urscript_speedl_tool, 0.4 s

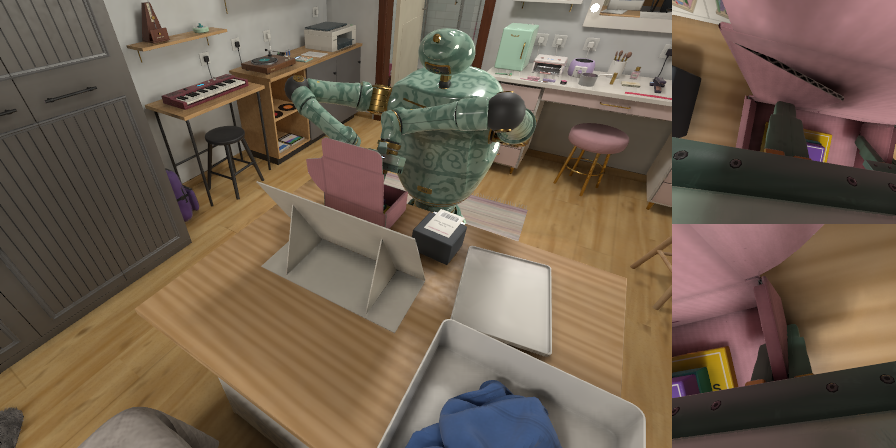R -25 706 1019, -25 90 -35, -82 0 57, 9. L 107 594 895, -27 88 -40, -82 1 57, 0. Base. Camera 727, -1 62 78, 100 2 0

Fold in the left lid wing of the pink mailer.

speedl(in_tool([0.000, 0.000, 0.000, 0.00, 0.00, 0.00]), a=5) # right
rq_move(237) # right
speedl(in_tool([-0.105, -0.025, -0.052, 0.00, 0.00, 0.00]), a=5) # left
rq_move(255) # left
set_base([0.000, 0.000, 0.000])
